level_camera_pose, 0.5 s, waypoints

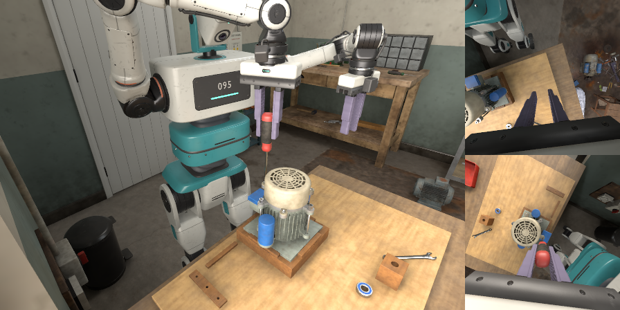R 81 267 591, 0 100 0, -88 0 47, 29. L 352 327 738, 0 100 0, 83 0 56, 30. Base. Camera 597, -1 49 87, 100 2 0
R520567398500600500412500547029 L588582435500600500583500556030 B500500500

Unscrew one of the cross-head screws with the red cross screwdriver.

R521567398500600500411500455000
